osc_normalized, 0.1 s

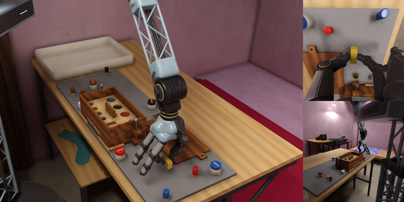R 760 -45 78, 0 0 -100, -77 -64 0, 15, tips 0 -19 176, 30 111 168, 0 19 178, -30 109 169. Camera 889 -1025 891, -16 85 -51, 98 20 2

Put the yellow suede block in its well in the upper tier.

[-0.053, 0.032, 0.123, -0.001, 0.003, 0.160, 1.00, 0.000, 0.000, 0.000, 0.000, -0.006, 0.005, 0.000, -0.007, 0.002, 0.000, 0.000, 0.000]
